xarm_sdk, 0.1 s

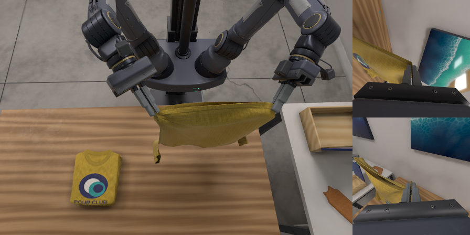R 531 -163 1389, 76 50 -42, 57 -82 7, 3. L 534 155 1388, 76 -51 -42, 48 -1 88, 3. Base. Camera 750 -150 1892, -36 8 -93, 7 100 6
right.set_servo_cartesian([530.7, -163.5, 1389.2, 170.0, -64.9, 44.2])
right.set_gripper_position(22)
left.set_servo_cartesian([533.9, 155.4, 1388.3, 115.3, 13.8, 62.6])
left.set_gripper_position(20)
base.move(0.0, 0.0, 0.0)

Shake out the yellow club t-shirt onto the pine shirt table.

right.set_servo_cartesian([578.0, -164.5, 1390.4, 163.7, -67.4, 49.9])
right.set_gripper_position(34)
left.set_servo_cartesian([581.8, 156.3, 1389.6, 112.2, 12.4, 62.2])
left.set_gripper_position(0)
base.move(0.1, 0.0, 0.0)
